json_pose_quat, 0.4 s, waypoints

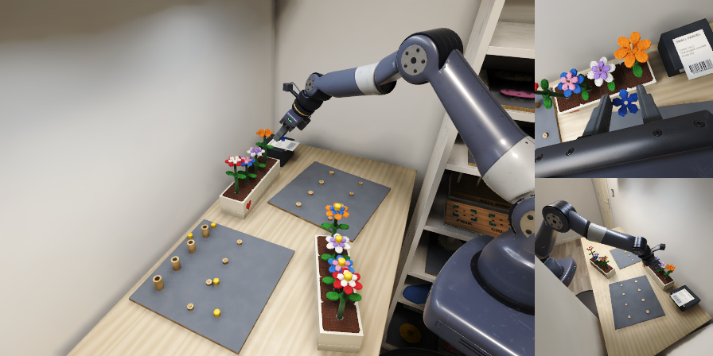R 784 -52 220, 54 17 -83, 31 -95 1, 37. Base. Camera 86 654 733, 60 -56 -57, -68 -73 -1
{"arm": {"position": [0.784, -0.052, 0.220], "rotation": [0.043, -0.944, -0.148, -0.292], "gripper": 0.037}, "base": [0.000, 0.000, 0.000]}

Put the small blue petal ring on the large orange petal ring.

{"arm": {"position": [0.864, -0.056, 0.244], "rotation": [0.010, -0.954, -0.035, -0.296], "gripper": 0.027}, "base": [0.000, 0.000, 0.001]}
